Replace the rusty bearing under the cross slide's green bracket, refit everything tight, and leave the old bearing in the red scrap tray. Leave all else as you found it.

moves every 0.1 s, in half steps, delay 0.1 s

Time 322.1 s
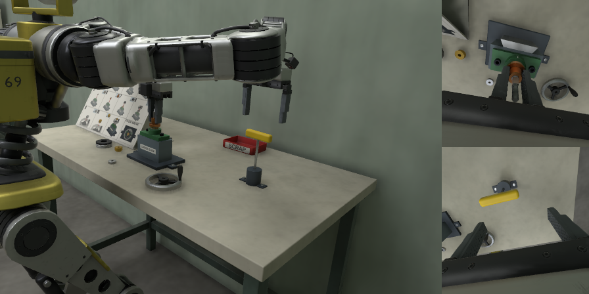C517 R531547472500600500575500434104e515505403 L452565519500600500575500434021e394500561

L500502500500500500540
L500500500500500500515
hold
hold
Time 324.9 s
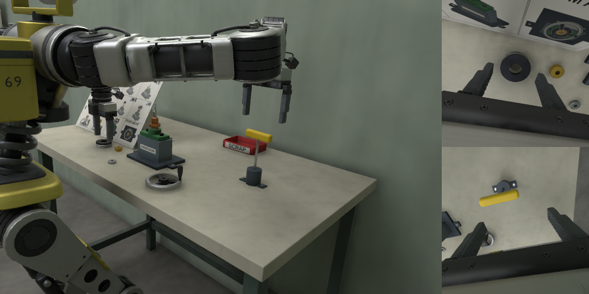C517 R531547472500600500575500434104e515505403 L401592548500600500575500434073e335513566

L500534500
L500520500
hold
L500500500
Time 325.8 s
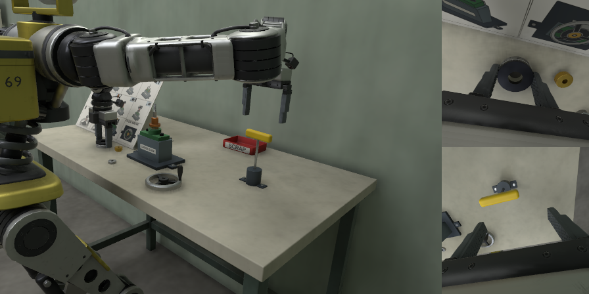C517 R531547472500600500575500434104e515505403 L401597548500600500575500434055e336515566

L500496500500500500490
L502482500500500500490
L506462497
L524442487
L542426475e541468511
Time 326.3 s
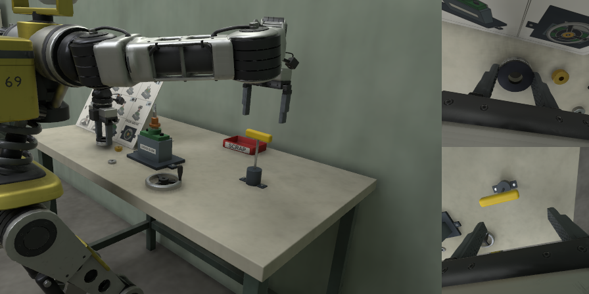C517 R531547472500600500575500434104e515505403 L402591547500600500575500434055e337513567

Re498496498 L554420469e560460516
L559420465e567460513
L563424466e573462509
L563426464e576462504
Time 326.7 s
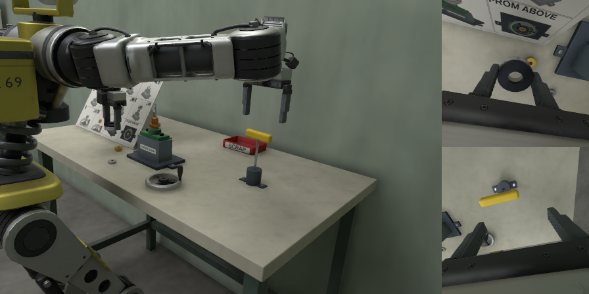C517 R531546472500600500575500434104e515504403 L414574540500600500575500434055e352504569

L565428462e577458498
L567430462e578458492
L569432463e578460486
L572434461e579460480
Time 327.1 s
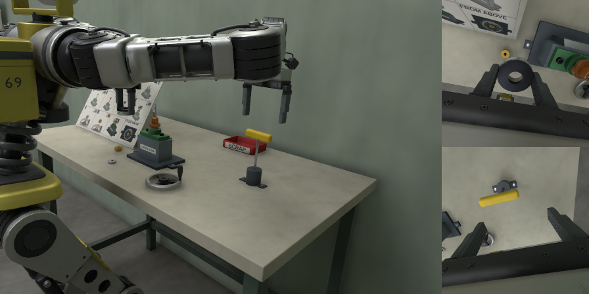C517 R531547472500600499575500434104e515504403 L428559532500600500575500434055e369495568

L572438459
L574442459
L572460461
L563482464
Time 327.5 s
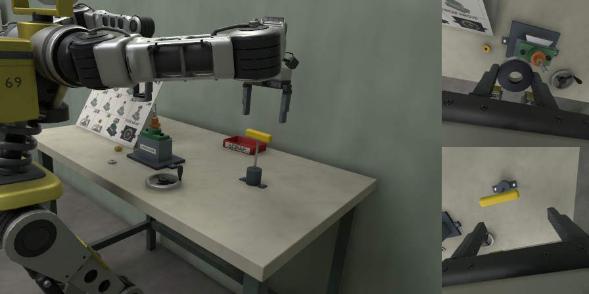C517 R531547472500600500575500434104e515504403 L445546523500600500575500434055e386489562

L541504477
L517518490
L504516499
hold
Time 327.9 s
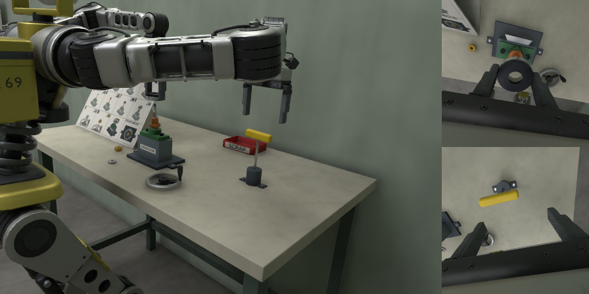C517 R531547472500600500575500434104e515504403 L452547519500600500575500434055e392490559

hold
hold
L500508500
L500522500
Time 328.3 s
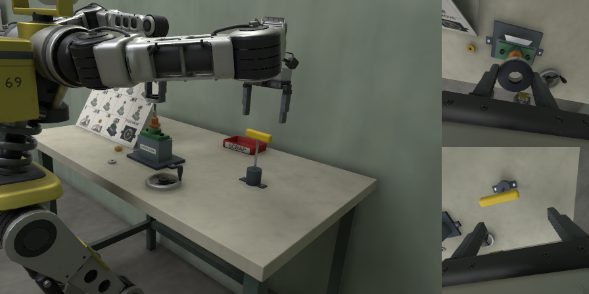C517 R531547472500600500575500434104e515504403 L452548519500600500575500434055e393490559

L500536500e504512502
L498546500e506516503
L500552500e505524505
L500552500e508526503
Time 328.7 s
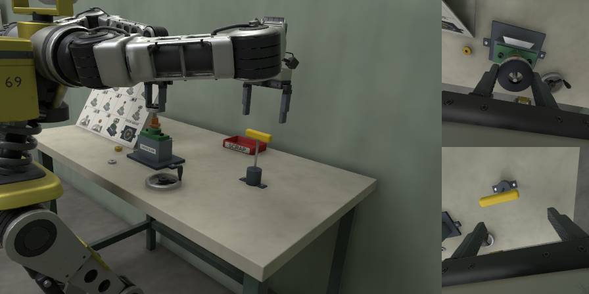C517 R531547472500600500575500434104e515504403 L452558519500600500575500434055e394494560

L500542500e506522503
L500530500e504512501
L500516500
hold
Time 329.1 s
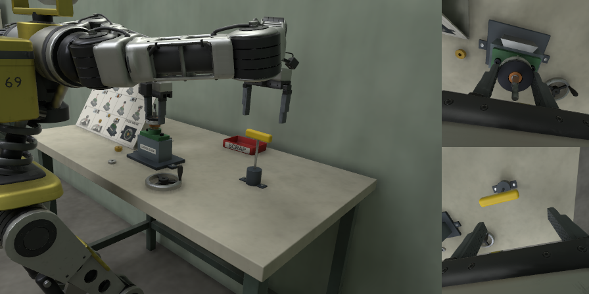C517 R531547472500600500575500434104e515504403 L452565519500600500575500434055e395498560

hold
hold
L500498500
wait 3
L500500500500500500540
L500500500500500500540
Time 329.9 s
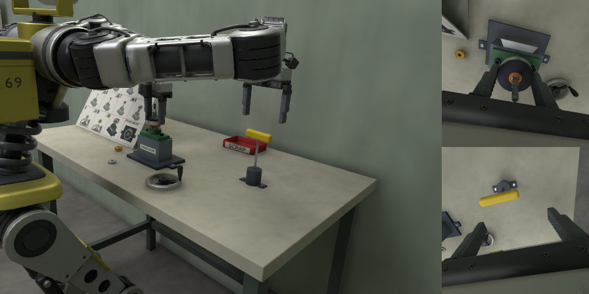C517 R531547472500600500575500434104e515504403 L452565519500600500575500434067e395498560

L500500500500500500540
L500500500500500500516
hold
hold
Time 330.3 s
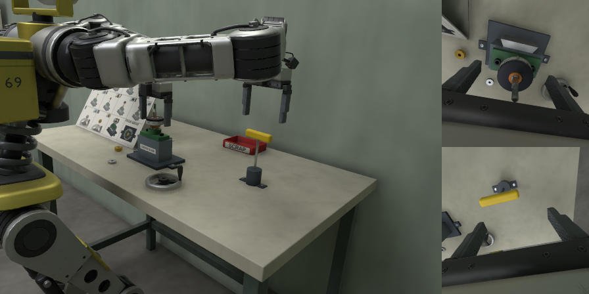C517 R531547472500600500575500434104e515504403 L452565519500600500575500434110e395498560

L500494500
L498478500
L491466489
L483470460500498500500
L487484432
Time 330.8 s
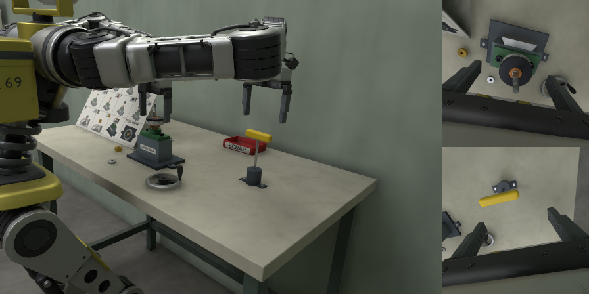C517 R531547472500600500575500434104e515504403 L451560517500600500575500434110e394495560

L505506414500498500500
L524526406500496500500
L534538408e580510440
L539544412500498500500e575516437
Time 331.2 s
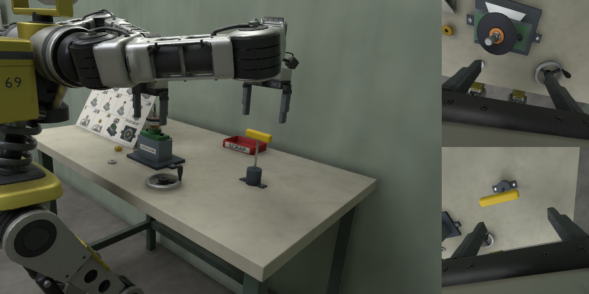C517 R531547472500600500575500434104e515504403 L453563498500600500577500436110e409495550

L541548415498496500500e571528433
L543550419e563532431
L544550427500498500500
L536546440
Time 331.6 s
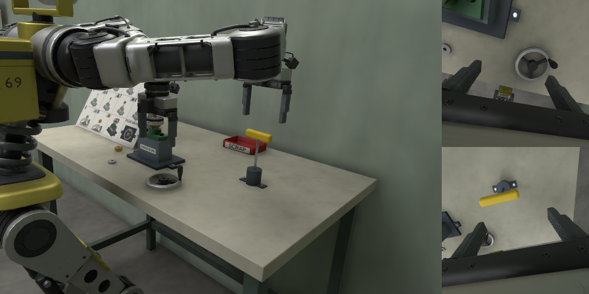C517 R531547472500600500575500434104e515504403 L462573480499600500578501437110e423502534

L525534461498498498500
L515522480
hold
hold
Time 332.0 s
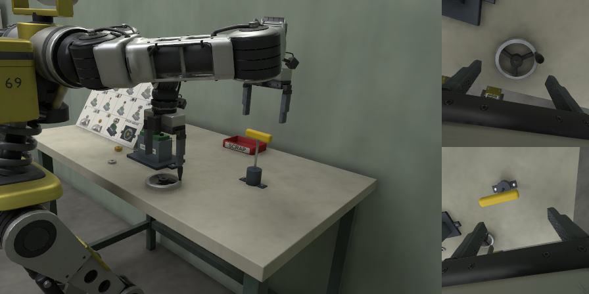C517 R531547472500600500575500434104e515504403 L467580472500600500579500438110e427505529

L500500500
hold
L500508500
L500526500
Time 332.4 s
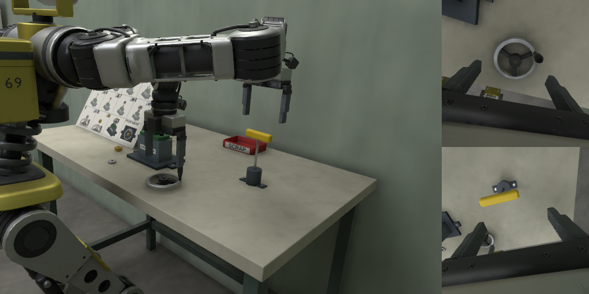C517 R531547472500600500575500434104e515504403 L467581472500600500579500438110e427506529

L502544500
L502558502
Re500500500 L500562502e502546496
L500550500e500550498
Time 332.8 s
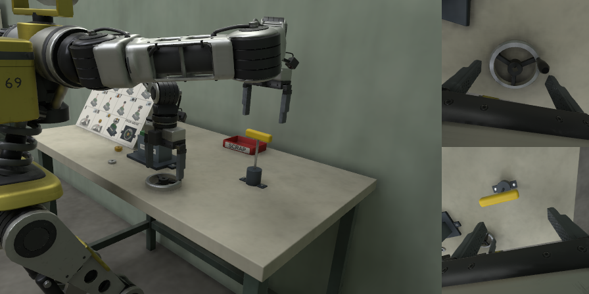C517 R531547472500600500575500434104e515504403 L467592472500600500579500438110e428513528

L500532500
L500514500
hold
hold
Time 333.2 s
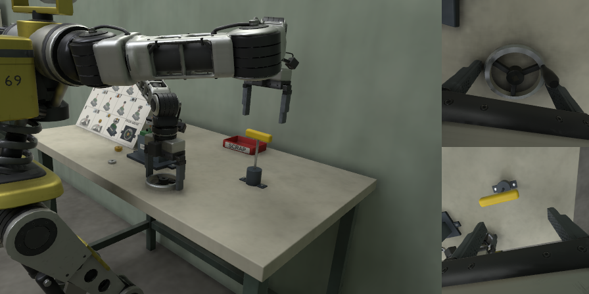C517 R531547472500600499575500434104e515504403 L467597472500600500579500438110e428518528

L500500500500500500460
L500500500500500500460
L500500500500500500490
L500500500500500500490
L500498500500500500490
L498482500500502500500
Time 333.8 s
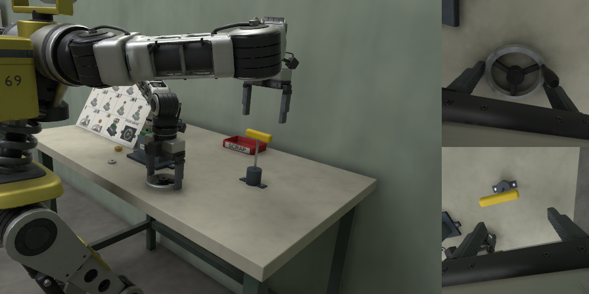C517 R531547472500600500575500434104e515504403 L467597472500600500579500438099e428518528

L494460499500506500500
L486430502500514500500
L475402507500522500500
L470392516500526500500e477438535
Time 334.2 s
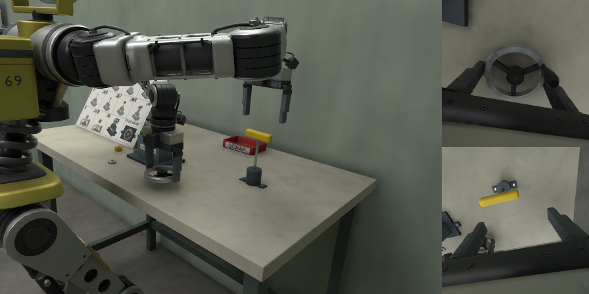C517 R531547472500600500575500434104e515504403 L465586472500600500574500432099e426510532

L470394528500528500500e471436537
L472400545502530500500
L474406559502530500500
L476418574500528502500
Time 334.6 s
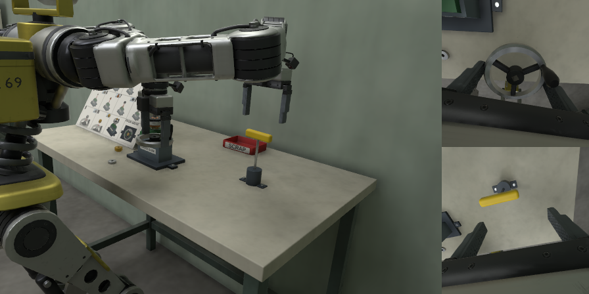C517 R531546472500600500575500434104e515504403 L458563480500600500557500418100e418498541

L479428584500528502500
L482440594500528500500
L485450601500528500500
L489464603500528500500
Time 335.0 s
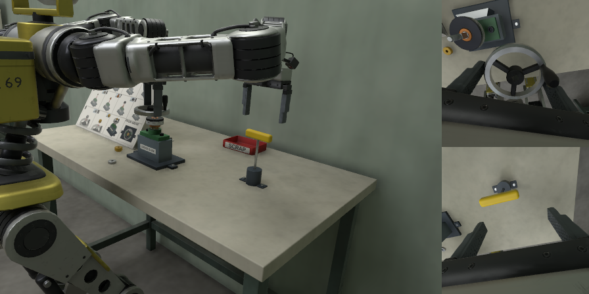C517 R531547472500600500575500434104e515504403 L454549499500600500538500408100e404495554

L491480600500526500500
L494498576502520500500
L496510546502512500500
L499510520500506500500e489504507
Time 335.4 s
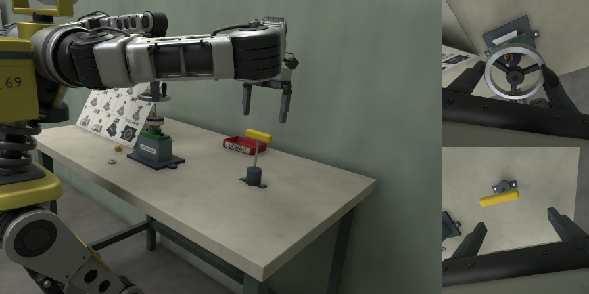C517 R531547472500600500575500434104e515504403 L452546517500600500522500402100e394497561

L501504506500502500500e496496501
hold
hold
L500508498
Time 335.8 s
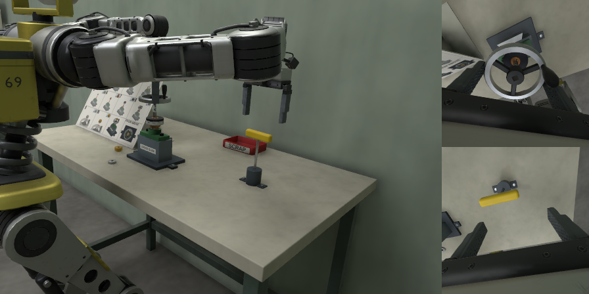C517 R531547472500600500575500434104e515504403 L452547519500600500520500402099e394497561

L500522498
L500540500
L500548500
L498544500
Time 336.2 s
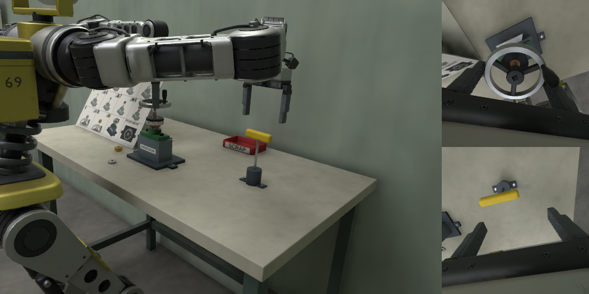C517 R531547472500600500575500434104e515504403 L452554519500600500520500402099e394501561

L498532500
L500516500
hold
hold
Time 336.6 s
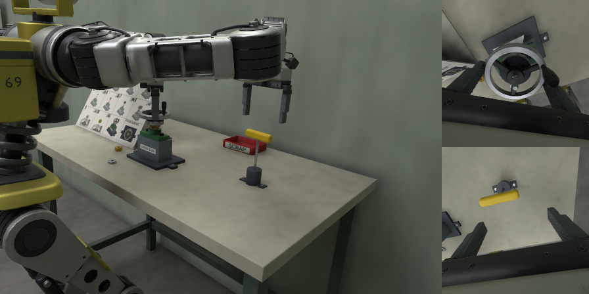C517 R531547472500600500575500434104e515504403 L452560519500600500520500402099e394504562

L500502500500500500511
hold
hold
L500500500
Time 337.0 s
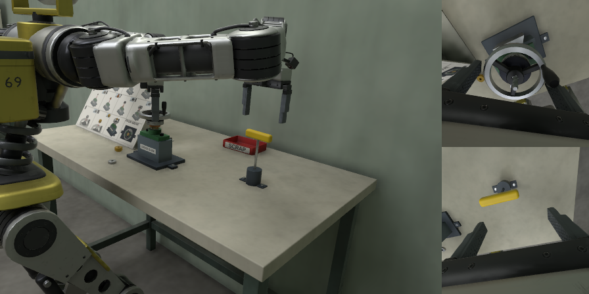C517 R531547472500600500575500434104e515504403 L452560519500600500520500402110e394504562

L500492500
L500476500
L490474497500494500500
L473486489500486500500
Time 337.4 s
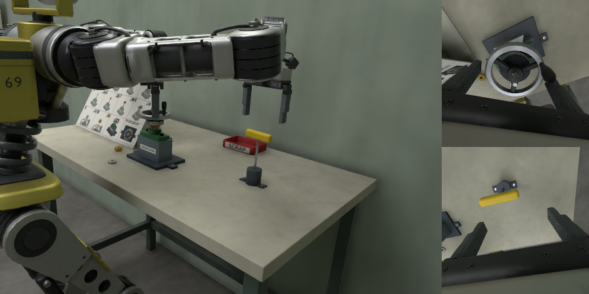C517 R531547472500600500575500434104e515504403 L451557519500600500522500402110e394502562

L454508482500478500500
L439534476500472500500e472502513
L429552473500466502500e472514515
L431558473498464502500e474526515
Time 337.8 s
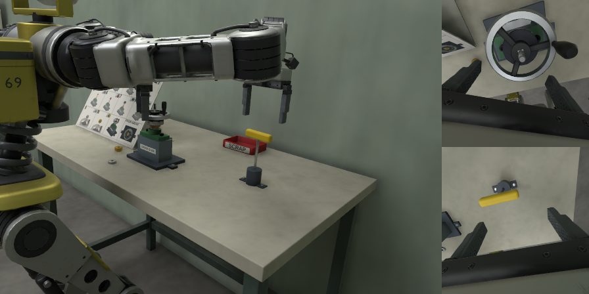C517 R531547472500600500575500434104e515504403 L439563514500600501541501409110e388503564

L435564475498464500500e476530513
L439568476500466500500
L445570477500466500500
L454570482500468500500
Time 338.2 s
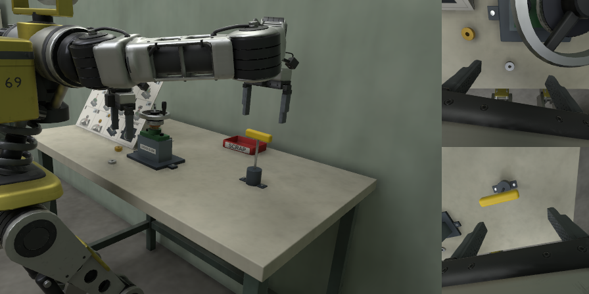C517 R531547472500600500575500434104e515504403 L425578508500600500564500423110e385511566

L467560488500474500500
L483542494500482500500
L494524497500490500500
L498510500
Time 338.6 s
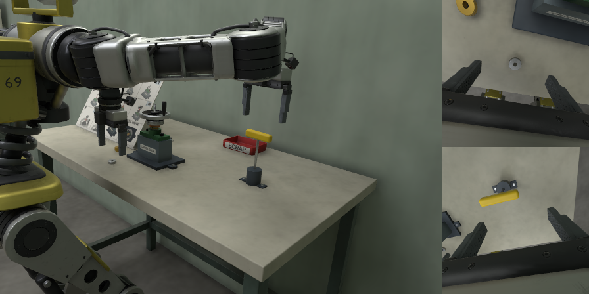C517 R531547472500600500575500434104e515504403 L421587506500600500574500433110e384518567

hold
L500500500
hold
L502510500500500502460
L500528500500500502460
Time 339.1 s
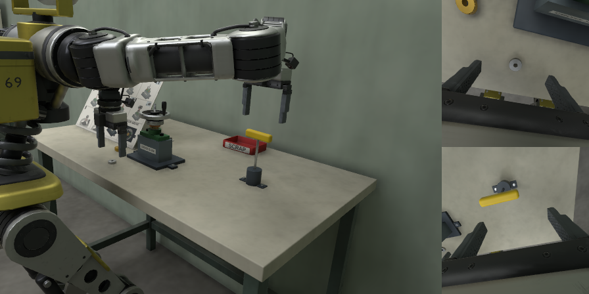C517 R531547472500600500575500434104e515504403 L421588506500600500575500433104e384519566

L500538500498500500460
L500540500498500498470
L500530502
hold
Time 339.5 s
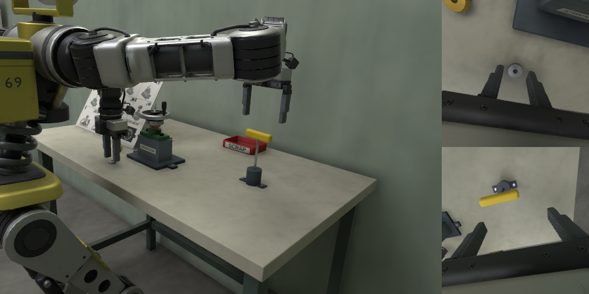C517 R531547472500600500575500434104e515504403 L421596507500600500575500433040e383524566

hold
hold
hold
L502500500500500500460
hold
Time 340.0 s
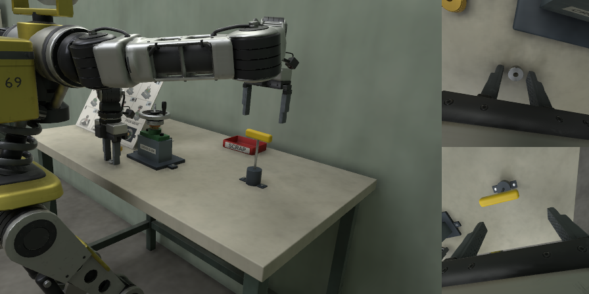C517 R531547472500600500575500434104e515504403 L421597507500600500575500433040e383524566

hold
hold
L500496500
L500480500
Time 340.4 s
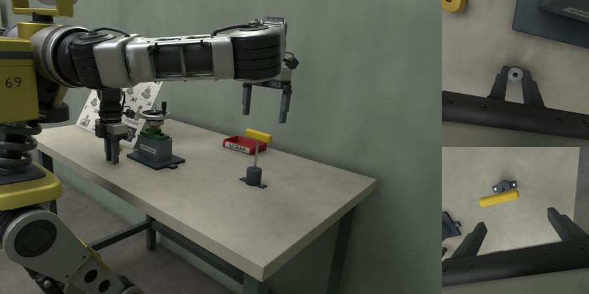C517 R531547472500600500575500434104e515504403 L421597507500600499575500433024e383524566

L500458500e504470501
L502428500e501448504
L510404503
L517396508502500502500
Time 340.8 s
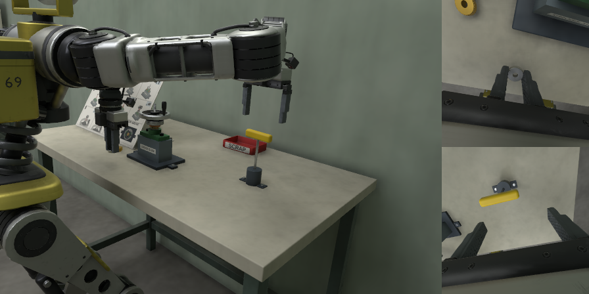C517 R531546472500600500575500434104e515504403 L422582507501600499575499433024e383514567

L527398511
L540400515
L550406521
L563416524
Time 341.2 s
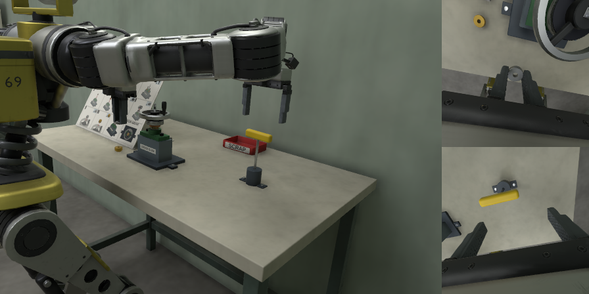C517 R531547472500600500575500434104e515504403 L430560510500600500575500433024e384502566

L575428528
L581446531500498500500
L581464531
L561486524
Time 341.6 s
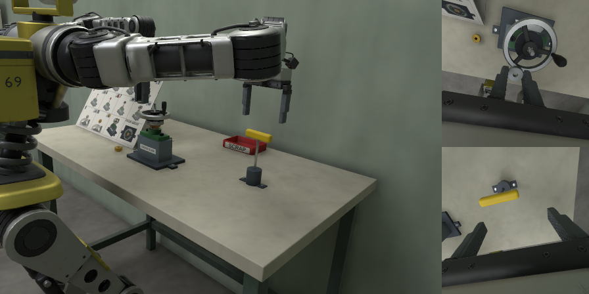C517 R531547472500600500575500434104e515504403 L447547517499600499575500434024e391497562

L538502517
L517506508
hold
hold
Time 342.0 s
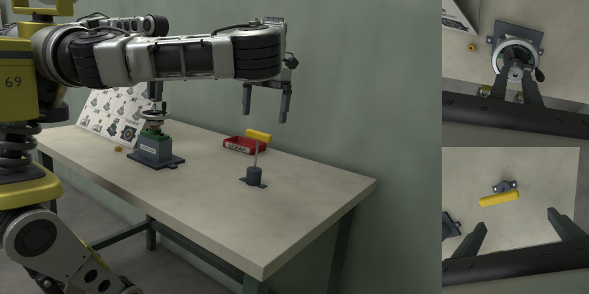C517 R531547472500600500575500434104e515504403 L452548519499600500575500434024e394497561

L500500500
hold
L500508500e498498500
L500518500e498502502
L500526500
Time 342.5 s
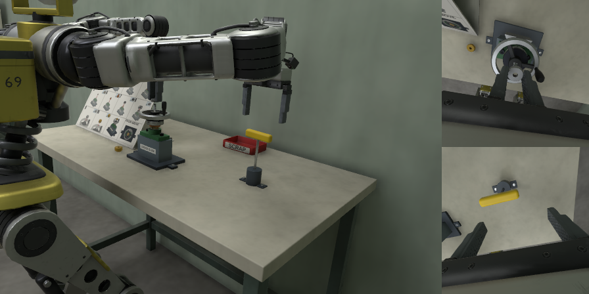C517 R531547472500600500575500434104e515504403 L452549519500600500575500434024e394497561

L500532500
L500530500
L500522500
L500512500
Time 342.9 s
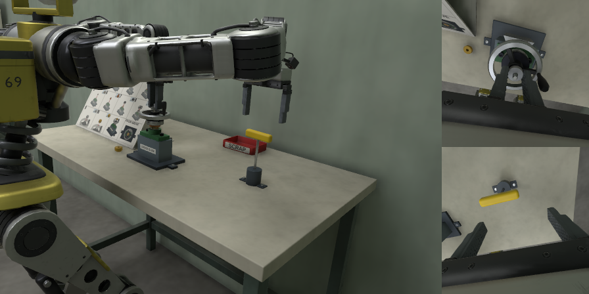C517 R531547472500600500575500434104e515504403 L452555519499600500575500434024e394501561

hold
hold
L500502500500500500516
hold
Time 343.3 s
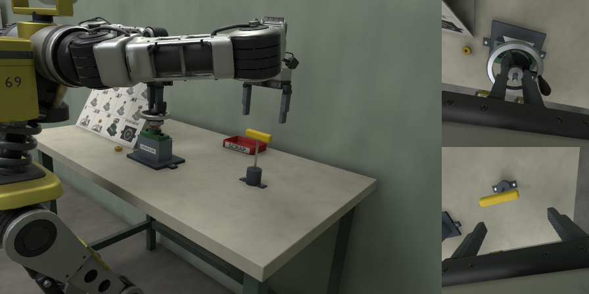C517 R531547472500600500575500434104e515504403 L452556519500600500575500434030e394501561

hold
hold
L498488502
L496470503
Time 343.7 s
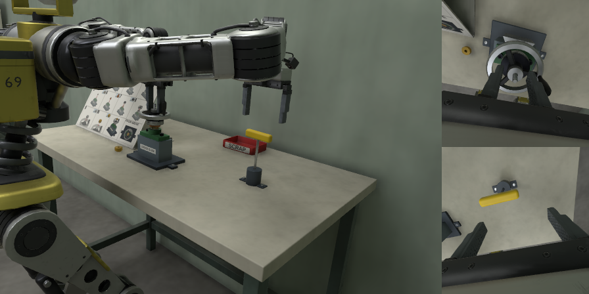C517 R531547472500600500575500434104e515504403 L452555519500600500575500434040e394500561

L480464518
L454474545
L434496562
L413518578
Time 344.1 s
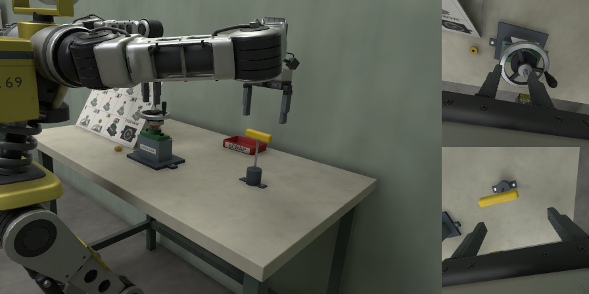C517 R532547471499600500575501434104e515504403 L448551522504600497574495433049e385500565

L491500505500500500500 B500500500
hold
L489498509502500502505
hold
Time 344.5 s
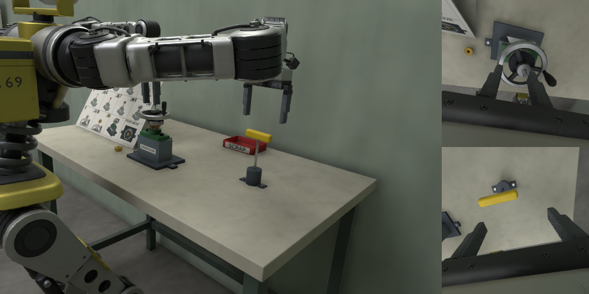C517 R532547472500600500575500434104e515504403 L449551522506600495574492433045e385501565

L489498509503500504500
hold
L494500503
L496500503
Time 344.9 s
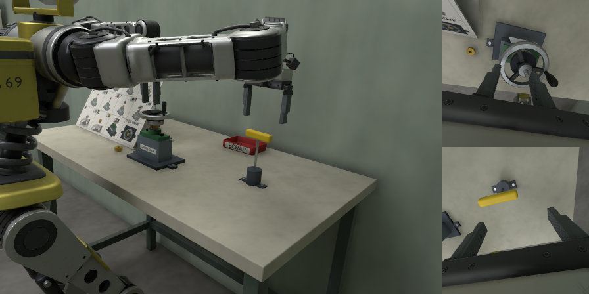C517 R532547472500600500575500434104e515504403 L448551522506600496574493433049e385501565

L498500502
hold
L500500500
L500488498
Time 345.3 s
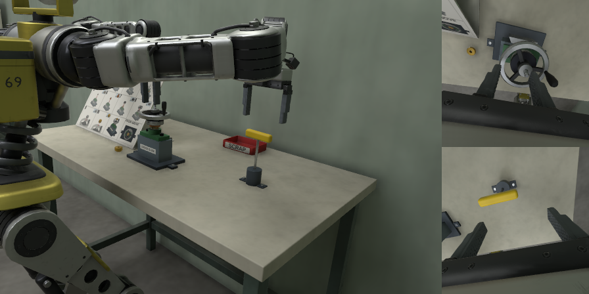C517 R531547472500600500575500434104e515504403 L448551522505600496574494433048e386501565

L500470498
L483470508
L453486522502500502500
L429514533
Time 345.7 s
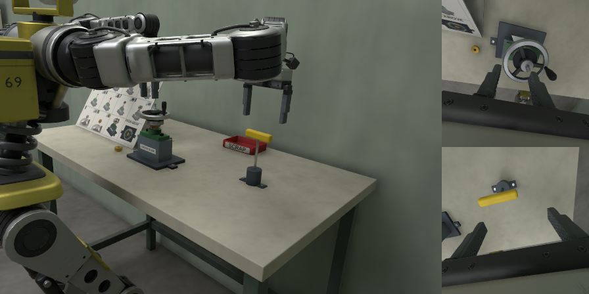C517 R531547472500600500575500433104e515504403 L443546524504600497574495433048e382499566

L419542538502500502500e415518521
L421566536501500504500
L429578533503498504500
L440588529
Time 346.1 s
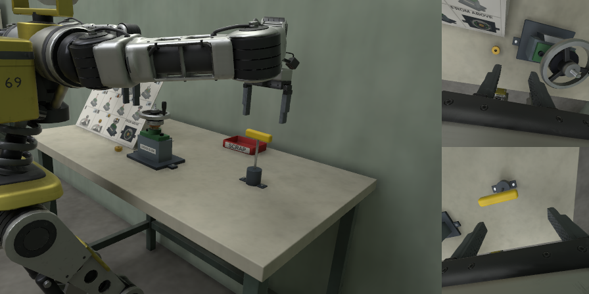C517 R531547472500600500575500433104e515504403 L427559532502600498575497433048e364505570

L451594522502500502500
L464598516502500502500
L474598511504500502500
L485580506502500502500
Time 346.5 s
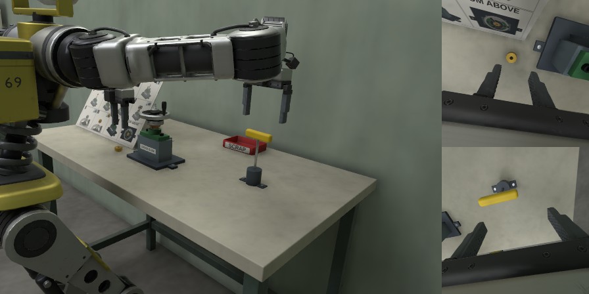C517 R531547472500600500575500433104e515504403 L418580536500600500575500433048e355516570

L494554503e502516498
L498528502e504506499
L500508500502500500500
hold
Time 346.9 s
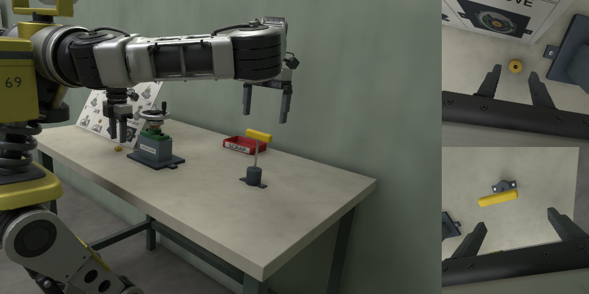C517 R531547472500600500575500433104e515504403 L417588536499600501575501433048e355519570

hold
L502520500500500500490
L502538500
L500542500498500500500
